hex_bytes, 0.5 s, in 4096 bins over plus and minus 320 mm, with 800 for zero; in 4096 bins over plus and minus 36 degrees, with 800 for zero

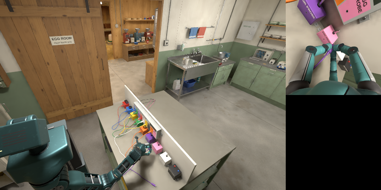R 84 960 650, 70 51 49, 70 -42 -58, 7, tips 0 -13 152, 6 3 149, -13 7 152. Base. Camera 1943, 2 56 83, 100 -3 0

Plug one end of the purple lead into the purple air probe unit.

7D68008857C370484EFFF8007FA8048008008007F780680A800800800
